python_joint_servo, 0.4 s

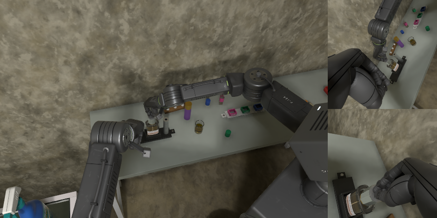R joints 87 17 -96 75 58 -59 58, 639 -11 1040, 0 0 -100, 98 19 0, 0, tips 12 35 104, 19 40 105, 6 40 104, -9 36 47, -18 35 43. L joints 132 62 -111 112 120 -61 -11, 454 186 1257, 1 0 -100, -54 84 -1, 0, tips 17 -37 67, 14 -40 105, 5 -37 63, -8 -34 56, -18 -33 50. Torso joints 816. Base. Camera 106 391 1902, 47 -42 -78, -66 -75 0
right.servo_j([1.510, 0.295, -1.676, 1.302, 1.007, -1.031, 1.012])
right.gripper.move(0.000)
right.move_thumb(0.012, 0.035, 0.104)
right.move_index(0.019, 0.040, 0.105)
right.move_middle(0.006, 0.040, 0.104)
right.move_ring(-0.009, 0.036, 0.047)
right.move_little(-0.018, 0.035, 0.043)
left.servo_j([2.297, 1.083, -1.941, 1.952, 2.088, -1.072, -0.186])
left.gripper.move(0.000)
left.move_thumb(0.017, -0.037, 0.067)
left.move_index(0.014, -0.040, 0.105)
left.move_middle(0.005, -0.037, 0.063)
left.move_ring(-0.008, -0.034, 0.056)
left.move_little(-0.018, -0.033, 0.050)
torso.move(0.816)
base.move(0.000, 0.000, 0.000)

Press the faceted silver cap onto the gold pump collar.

right.servo_j([1.486, 0.282, -1.688, 1.273, 0.994, -1.010, 1.010])
right.move_thumb(0.014, 0.050, 0.098)
right.move_index(0.017, 0.035, 0.102)
right.move_middle(0.005, 0.035, 0.101)
left.servo_j([2.291, 1.075, -1.941, 1.936, 2.093, -1.072, -0.195])
left.move_index(0.014, -0.041, 0.106)
left.move_middle(0.005, -0.037, 0.064)
torso.move(0.815)
